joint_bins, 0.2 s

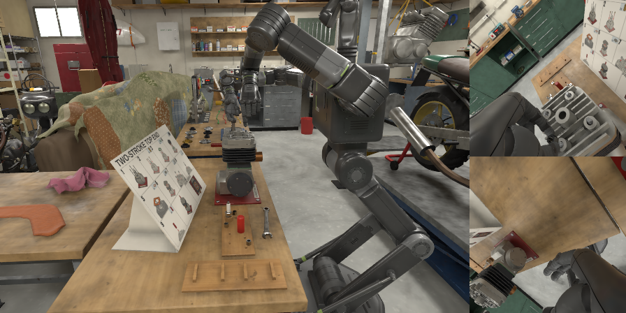R joints 103 71 -110 82 -32 88 -101, 411 -304 264, -26 97 0, 2 1 -100, 66, tips 15 6 124, 24 87 125, 6 88 126, -10 40 66, -21 39 59. L joints 128 -5 -112 94 123 -103 173, 354 0 275, 0 0 -100, -3 -100 0, 1, tips 16 -36 124, 16 -59 126, 6 -45 63, -11 -43 56, -22 -42 51. Torso joints 295. Base. Camera 364 1035 499, 3 -94 -33, -100 -3 -2

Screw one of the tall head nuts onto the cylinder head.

128 128 128 128 128 128 128 176 128 128 128 128 128 128 128 128 128 128 128 128 128 128 128 128 128 128 128 128 128 128 0 128 128 128 128 128 128 128 128 128 128 128 128 128 128 128 128 128 128 128
